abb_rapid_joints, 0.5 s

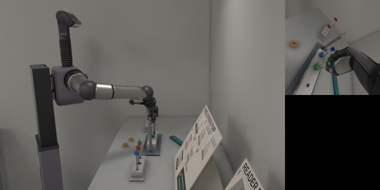R joints 78 98 93 106 -65 -53 -48, 409 -355 134, -1 -1 -100, 71 71 -1, 14, tips 11 26 104, 20 53 105, 5 53 105, -8 34 52. Torso joints 804. Base. Camera -222 -1709 604, 39 90 -21, 91 -40 -4
MoveAbsJ [78.0,97.8,92.6,105.5,-64.7,-53.3,-47.8], vmax, fine, tool0;
g_MoveTo 14.4;
Set_thumb [11.5,26.0,104.1];
Set_index [20.4,53.0,105.2];
Set_middle [5.0,53.1,105.1];
Set_ring [-8.5,34.0,51.6];
Set_torso [804.1];
Set_base [0.0,0.0,0.0];

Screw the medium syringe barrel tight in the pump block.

MoveAbsJ [69.5,102.8,98.6,126.8,-120.8,-50.6,48.8], vmax, fine, tool0;
g_MoveTo 0.0;
Set_thumb [13.9,37.4,100.9];
Set_index [19.1,46.6,103.4];
Set_middle [4.8,46.7,102.8];
Set_ring [-8.5,34.5,49.3];
Set_base [0.1,0.0,0.0];
